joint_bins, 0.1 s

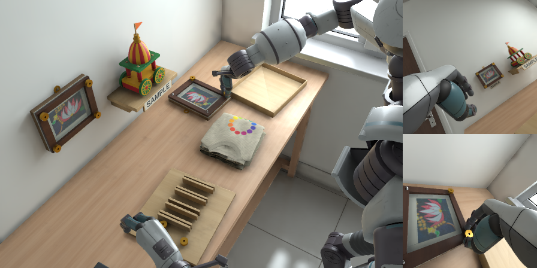R joints 100 54 -104 102 41 -79 113, 731 -357 52, 1 1 -100, 62 -78 0, 15, tips 22 40 153, 34 76 155, 9 73 154. L joints 122 113 -129 129 -81 -20 150, 534 472 247, 75 -15 -64, -63 13 -77, 24, tips 21 -35 153, 30 -80 155, 6 -80 155. Torso joints 489. Base. Camera 115 820 1112, 38 -60 -71, -85 -53 -1

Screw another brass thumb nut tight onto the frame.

125 120 136 116 143 107 155 0 128 128 128 128 128 128 128 128 128 128 128 129 128 128 128 128 52 128 128 128 128 128 128 128 128 128 127 128 128 128
